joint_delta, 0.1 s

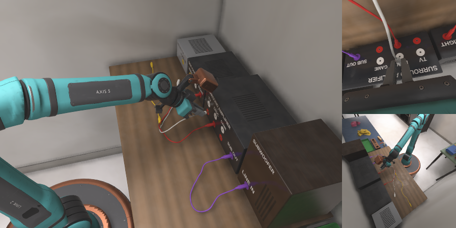R joints -36 -15 127 -37 28 49, 552 283 908, 71 17 -68, -24 97 0, 12. Camera 435 -369 1580, 1 69 -72, 100 -2 0

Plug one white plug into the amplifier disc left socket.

R505519516463470539489
